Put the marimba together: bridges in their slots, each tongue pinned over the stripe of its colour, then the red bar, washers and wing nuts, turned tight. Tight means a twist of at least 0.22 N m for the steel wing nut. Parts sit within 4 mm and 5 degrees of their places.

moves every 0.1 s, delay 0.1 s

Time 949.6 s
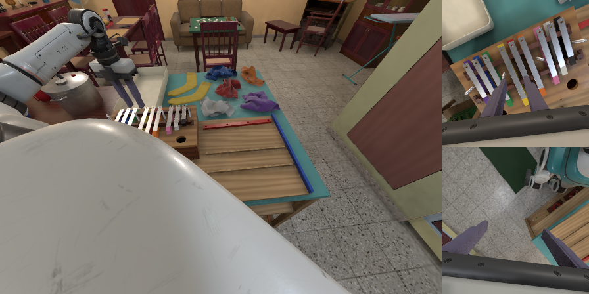C551 R598526222500600500425500566128e581478151 L414594378504600501598496482040e386544309 E542552

L553500511501516497500
L553500512502516497500
L552501512502515497500
L552501512502515497500
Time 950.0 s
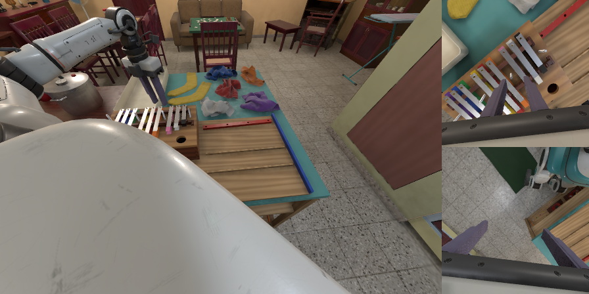C551 R598526222500600500425500566128e581478151 L438594383508600501591493458040e393537319 E542552

L552503511502516497500
L552506511503516497500
L551510511503516497500
L550516511503516497500
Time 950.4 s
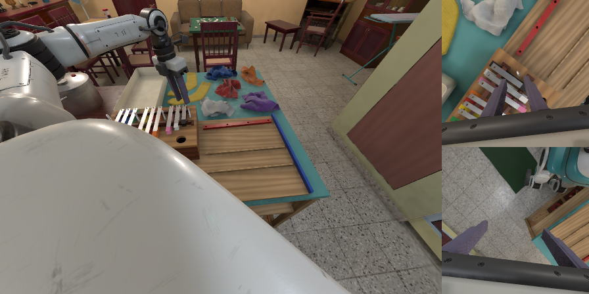C551 R598526222500600500425500566128e581478151 L461596389512599502577492437040e405530329 E542552

L548521511503516496500e532494518
L546524511504516497500e533496516
L545526511504515497500
L544528511504515497500
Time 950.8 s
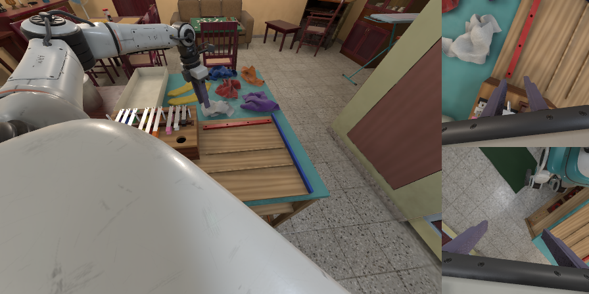C551 R598526222500600500425500566128e581478151 L483604393517599502559492420040e420527338 E542552

L544528511504516497500
L544528511504516497500
L545528510505515497500
L544528510505514498500
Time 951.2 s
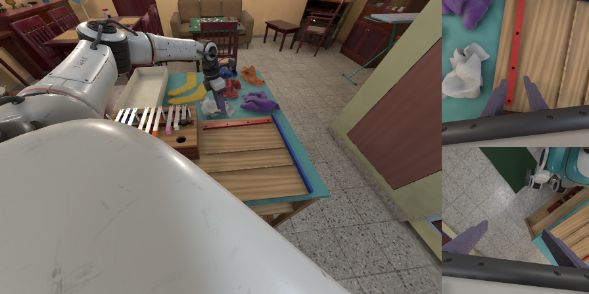C551 R598526222500600500425500566128e581478151 L503617398521598502538494408040e438532344 E542552

L541528510505514498500
L532524508504511498500
L521518506503507499500
L510510504502503499500
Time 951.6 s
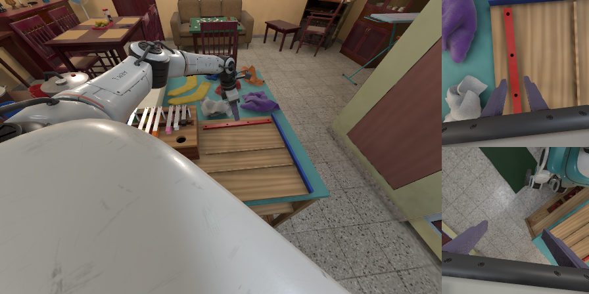C551 R598526222500600500425500566128e580478151 L520629402525597503518499402040e457541344 E542552

hold
hold
L499499500500500500500
hold
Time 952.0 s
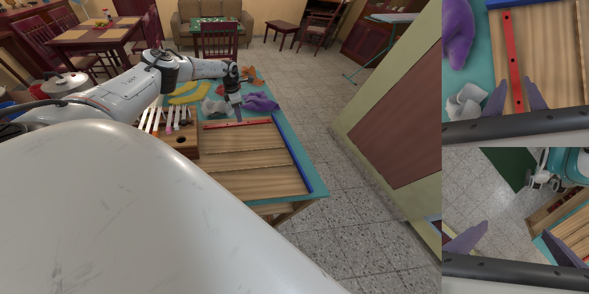C551 R598526222500600500425500566128e581478151 L523631403526597504515500401040e461544344 E542552

L500502501
L499512501
L498522500
L498525501
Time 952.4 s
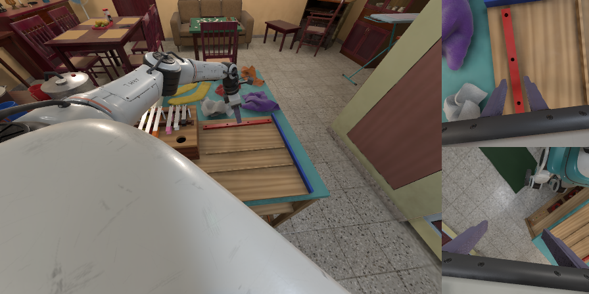C551 R598526222500600500425500566128e581478151 L522635403525597504515500401040e462545343 E542552

L499522500
L500513499
L500504500
hold
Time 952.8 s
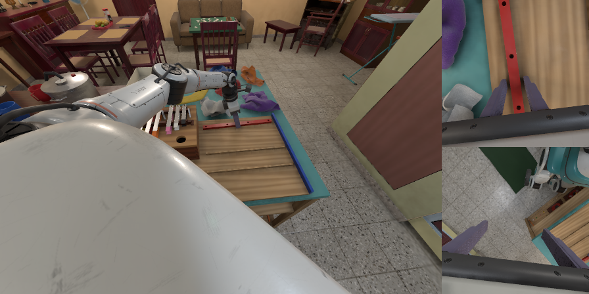C551 R598526222500600500425500566128e580478151 L522642403526597504515500401040e465551342 E542552

L500500501500500500460
hold
L500500500
hold
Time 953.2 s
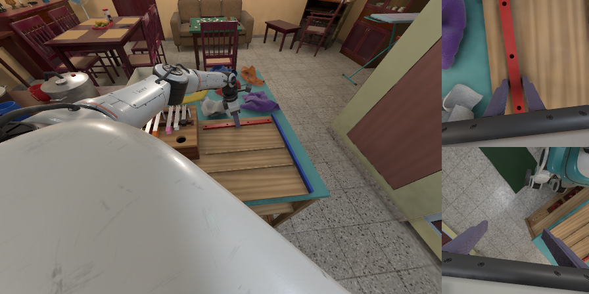C551 R598526222500600500425500566128e581478151 L522642403526597504515500401024e465551342 E542552

hold
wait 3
L500490500
L500478500500501500500
L498465499500507500500
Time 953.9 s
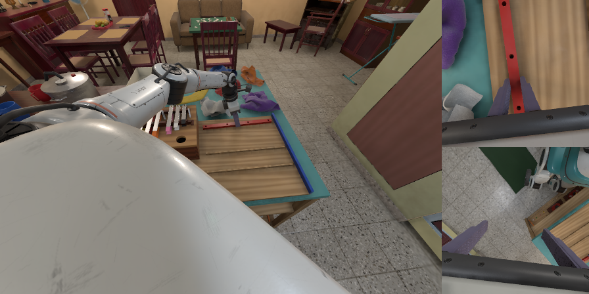C551 R598526222500600500425500566128e580478151 L522641403525597504515500401023e464550342 E542552

L496456497500512501500
L496451496500515501500
L495451495499516501500
Re500500500 L492452494499516500500e492475501
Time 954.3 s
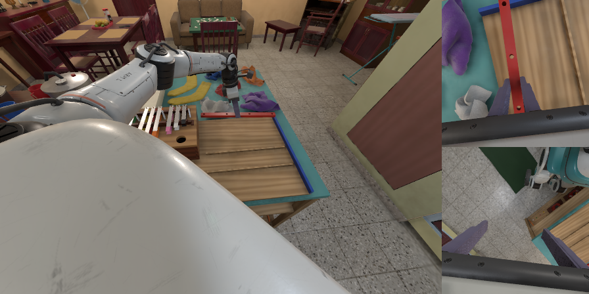C551 R598526222500600500425500566128e581478151 L521623402525597501500501400023e458540344 E542552

L490453493499516500500
L488455492500516500500
L487458490500516499500
L488467491499513499500
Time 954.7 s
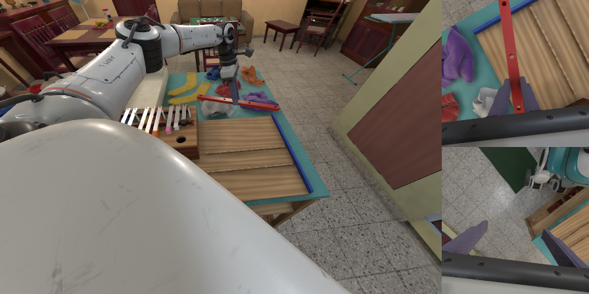C551 R598526222500600500425500566128e581478151 L517602399524597494475501403023e453530345 E542552

L490478493499508500500
L495489496499504500500
hold
L500500500
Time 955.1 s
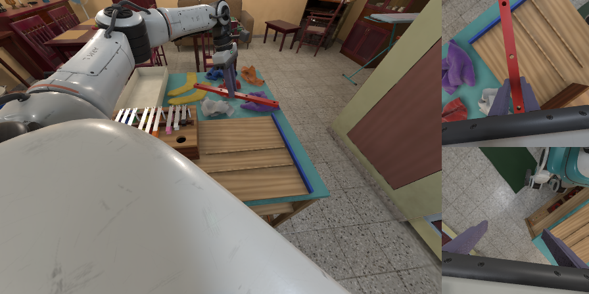C551 R598526222500600500425500566128e581478151 L512591396524597490461500408023e449526344 E542552

hold
B500500501
B500500508
B500500520
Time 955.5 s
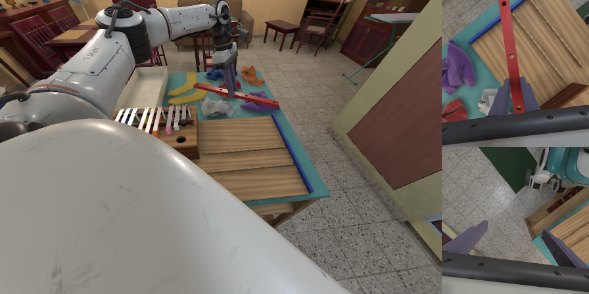C551 R598526222500600500425500566128e581478151 L512591396524597490461500408023e449526344 E542552

L499500501 B500500534
R499500501 L498500501 B500500547
B500500558
R500500501 B500500566
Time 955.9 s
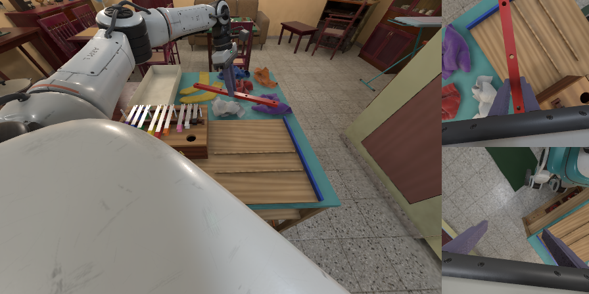C551 R598526222500600500425500566128e580478151 L512591396524597490461500408023e449526344 E542552

L499499500 B500500570
B500500571
B500500569
B500500565
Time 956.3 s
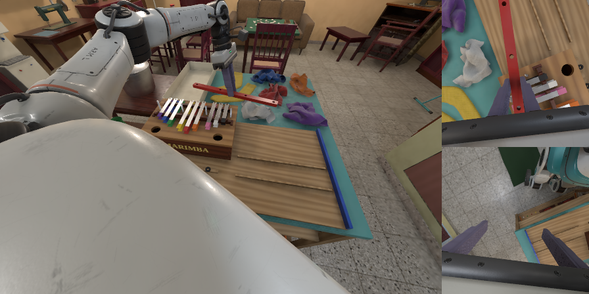C551 R598526222500600500425500566128e581478152 L512591396524597490461500408023e448526344 E542552

B500500557
L501500500 B500500546
B500500534
R500500499 L502500499 B500500521
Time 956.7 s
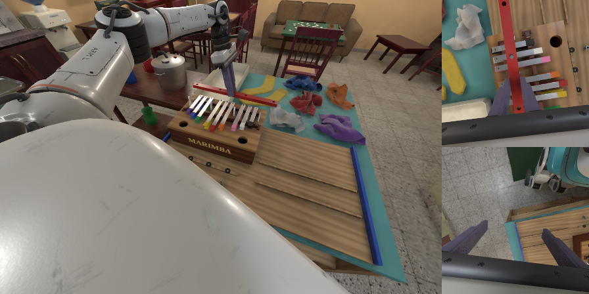C551 R598526222500600500425500566128e581478152 L512591396524596490461500408023e449526344 E542552

hold
R500500499 L502499499
hold
hold
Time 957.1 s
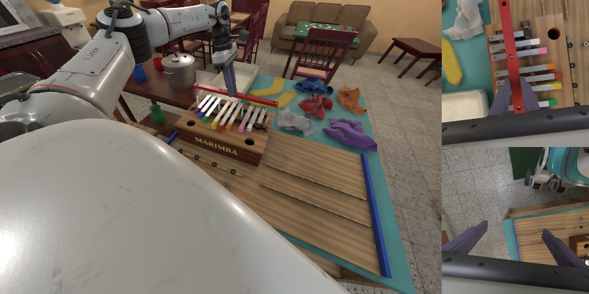C551 R598526222500600500425500566128e581478151 L512591396524596490461500408023e449526344 E542552

hold
L497509498
L495518496
L495523496
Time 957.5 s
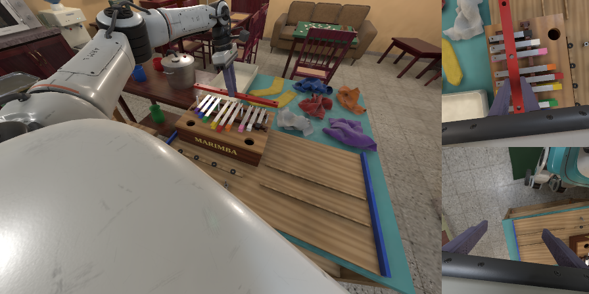C551 R598526222500600500425500566128e580478151 L512593396524597490461500408023e448526344 E542552

L496521497
L497512499
L499504500
hold
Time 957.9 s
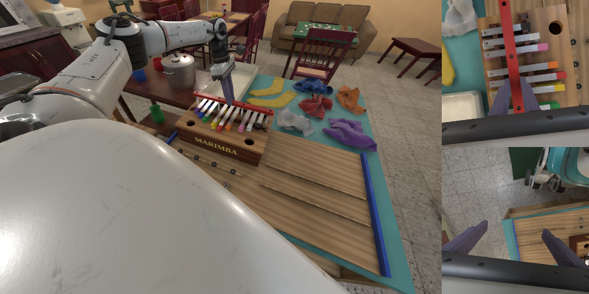C551 R598526222500600500425500566128e581478151 L510601394524597490461500408023e445530344 E542552

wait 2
L499500500
L498502500
L499504500
L500505500
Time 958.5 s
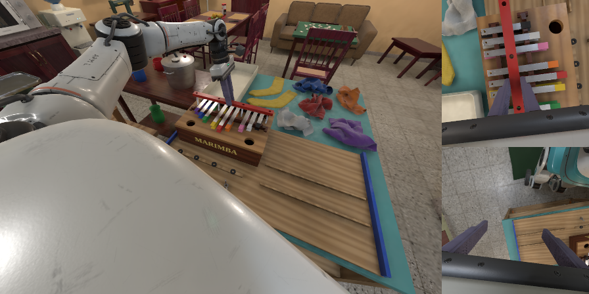C551 R598526222500600500425500566128e581478151 L510602394524597490461500408023e445530344 E542552

L500505500
L500505500
L500505500
L500505500
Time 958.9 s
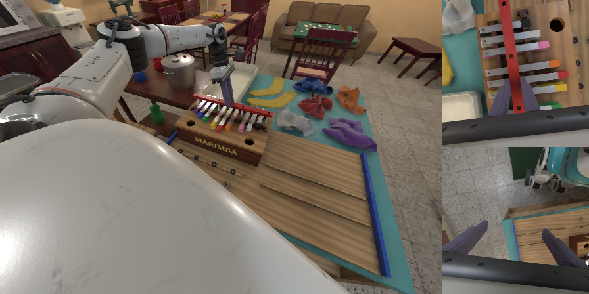C551 R598526222500600500425500566128e581478151 L510604394524597490461500408023e445531344 E542552

L500505500
L500505500
L500505500
L500505500
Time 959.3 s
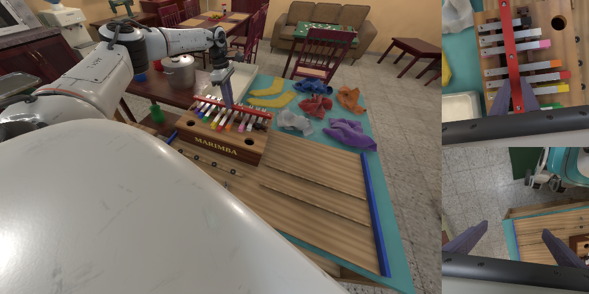C551 R598526222500600500425500566128e581478151 L510607394524597490461500408023e445532345 E542552

L500506500
L500506500
L500505500
L500504500
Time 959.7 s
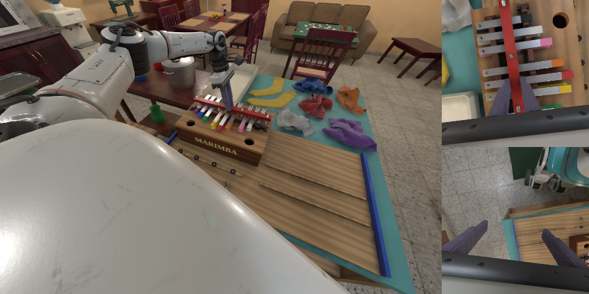C551 R598526222500600500425500566128e581478151 L510609395524597490461500408023e446533345 E542552

hold
hold
L500501500500500500510
L500501500500500500509
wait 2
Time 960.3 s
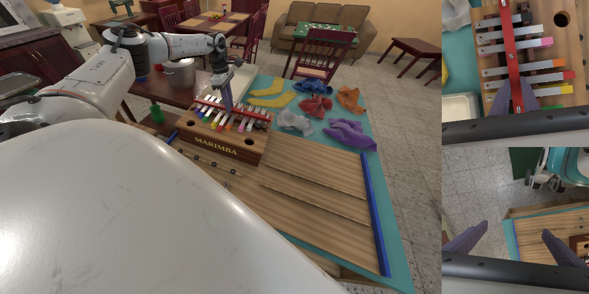C551 R598526222500600500425500566128e581478152 L510610395524597490461500408023e446534345 E542552

hold
hold
hold
hold
L499489499
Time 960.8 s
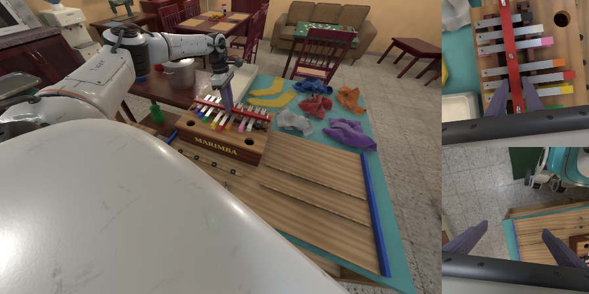C551 R598526222500600500425500566128e581478151 L510611395524597490461500408032e446534345 E542552

L496480495500501500506
L485484481502505502500
L473493466504508503500
L467498459504510503500
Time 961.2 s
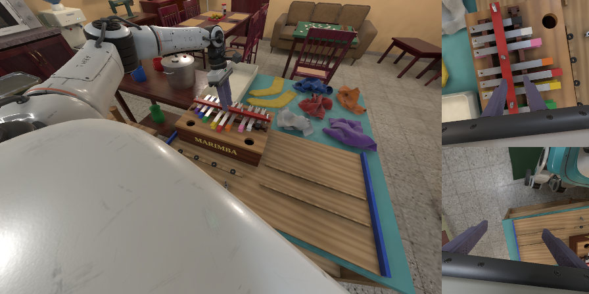C551 R598526222500600500425500566128e580478151 L505605389521597491457501410038e440531344 E542552

L466501458503511504500e456496486
L467502458503511505500
L467502457503510504500
L466505457502510504500
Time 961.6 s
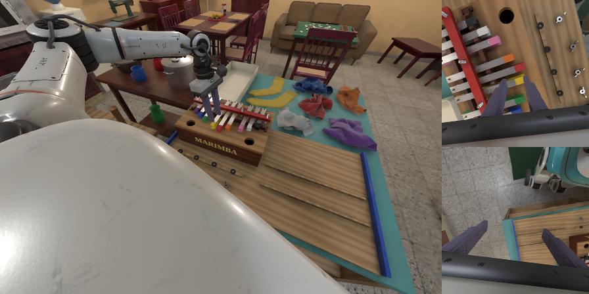C551 R598526222500600500425500566128e580478151 L491605370515599495443504418038e418529337 E542552

L467509459502512505500
L470519462502512506500
L473530466502512506500
L479540474502512505500
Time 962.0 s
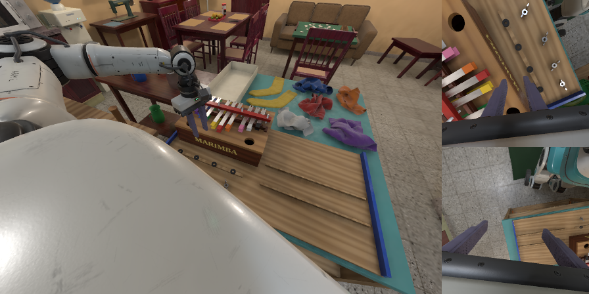C551 R598526222500600500425500566128e580478152 L477611353507600498429503429038e404533329 E542552

L486544482502510505500
L491537488501507504500
L495527493500505502500
L497514497
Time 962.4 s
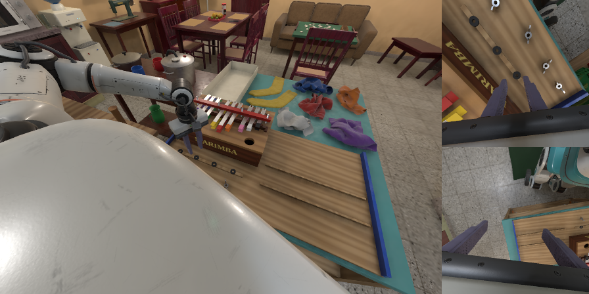C551 R598526222500600500425500566128e580478151 L472628345500600500420500440038e402536327 E542552

L499504499
hold
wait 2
L500511502
L499522502e508500507
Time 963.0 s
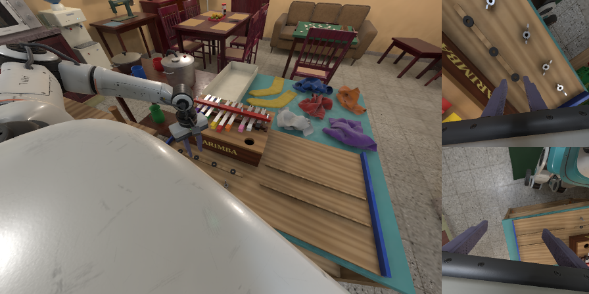C551 R598526222500600500425500566128e580478151 L471630345500600499420500441038e403536328 E542552

L499526501e510500508
L500523501
L500513500
L500504500
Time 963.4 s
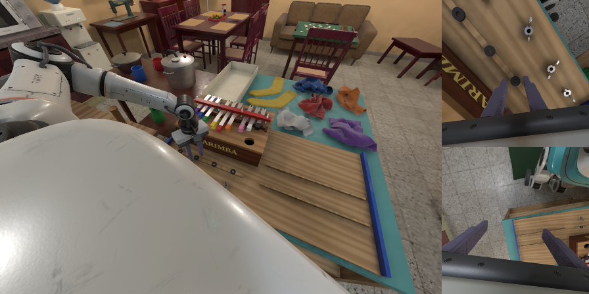C551 R598526222500600500425500566128e581478151 L471640345500600499420500441038e407537331 E542552

hold
L500500499500500500462
hold
hold
hold
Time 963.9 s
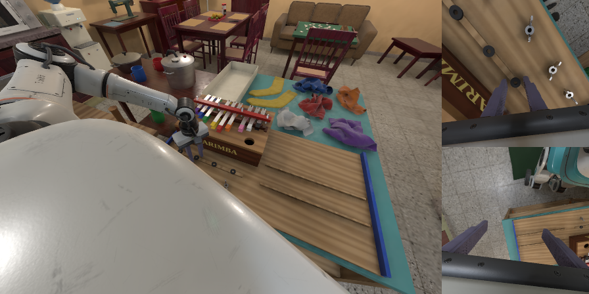C551 R598526222500600500425500566128e580478151 L471641345500600500420500440038e407537331 E542552

hold
hold
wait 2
L501488501
L501474503500498500500
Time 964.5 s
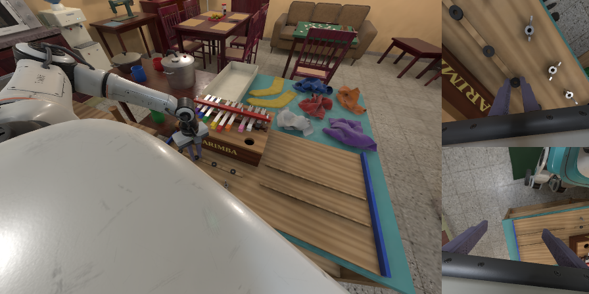C551 R598526222500600500425500566128e581478151 L471641345500600499420500440022e407537331 E542552

L503461507500495500500
L505453512500492500500
L508449517500490501500
L510451521500489501500
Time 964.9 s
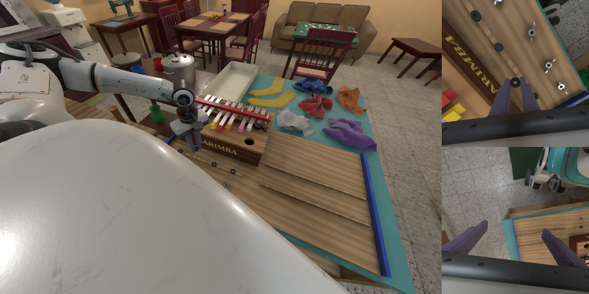C551 R598526222500600500425500566128e581478152 L472625348501600500424501435022e403535328 E542552

L514458529500488501500
L517466537500488500500
L521476544500489500500e531485518
L523486548500489500500
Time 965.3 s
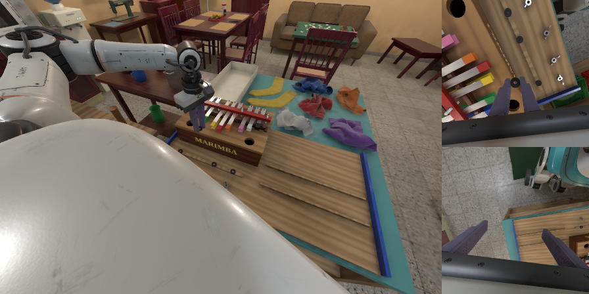C551 R598526222500600500425500566128e581478152 L478607361500600499437500423022e409531332 E542552

L524491550501489500500
L524495550501490500500
L523496550502490500500
L522498548502491500500
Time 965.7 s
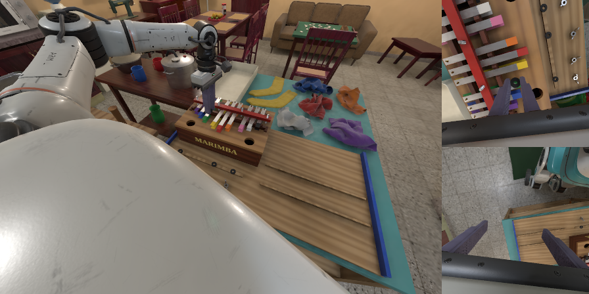C551 R598525222500600500425500566128e580478151 L488601382500600498450499413022e427527341 E542552

L518503538501493500500
L512507526501495500500
L505506514
L500503505501499500500
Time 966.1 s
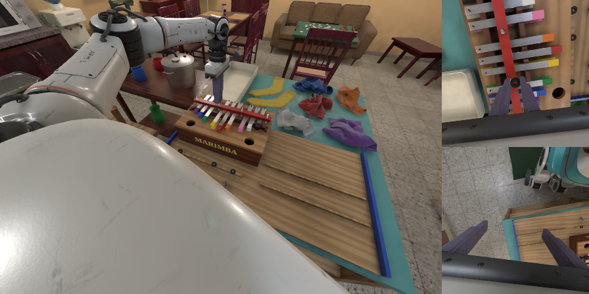C551 R598526222500600500425500566128e580478151 L496602399500600499461499408022e446528344 E542552

hold
hold
hold
L499502500
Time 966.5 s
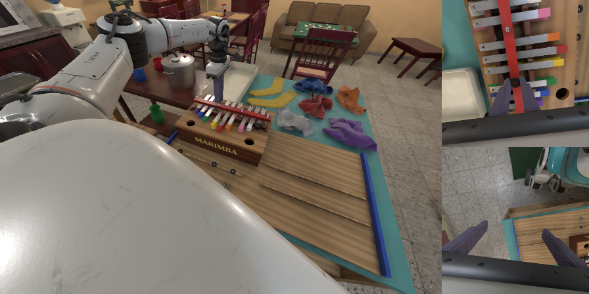C551 R598526222500600500425500566128e580478151 L497602400500600500461500408022e447528344 E542552

L499503501
L499504501
L500505500
L500506499
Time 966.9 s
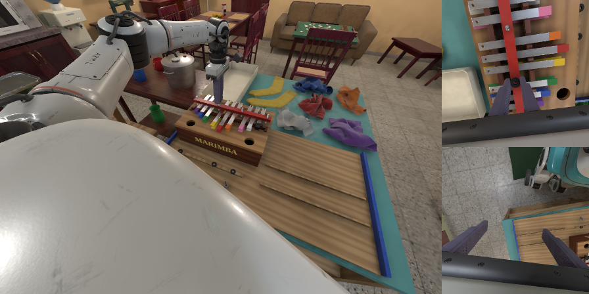C551 R598526222500600500425500566128e580478151 L496604400500600499461500408022e447529344 E542552

L500506500
L500506500
L500506500
L500505500
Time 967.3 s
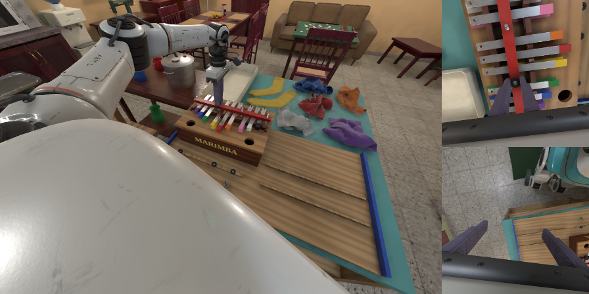C551 R598526222500600500425500566128e580478151 L496607400500600499461500408022e447530345 E542552

L500505500
L500504500
hold
hold
L500501500500500500510
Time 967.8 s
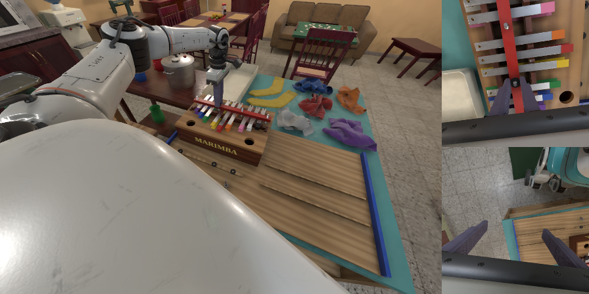C551 R598526222500600500425500566128e580478152 L496608400500600500461500408022e447531345 E542552

L500501500500500500509
hold
hold
hold
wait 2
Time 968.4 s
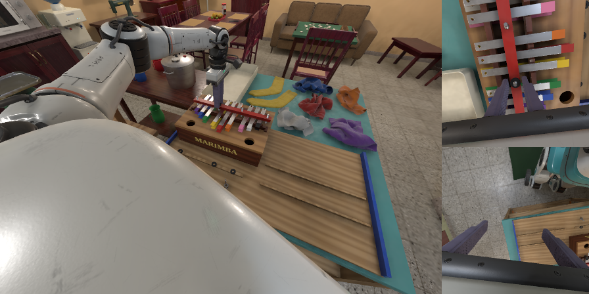C551 R598526222500600500425500566128e580478151 L496608400500600500461500408031e447531345 E542552

hold
L500488499
L500477495500502500500
L498478480500508500500e480486497
L497487463500514500507e468487495
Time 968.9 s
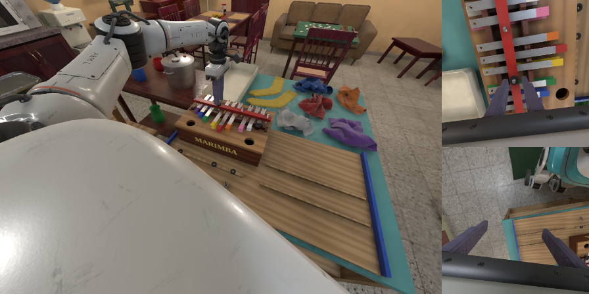C551 R598526222500600500425500566128e580478151 L496602398500600500459500409031e445529344 E542552

L496496455500518500500
L496503452500519500500
L496506451499519500500
L497506451499519500500
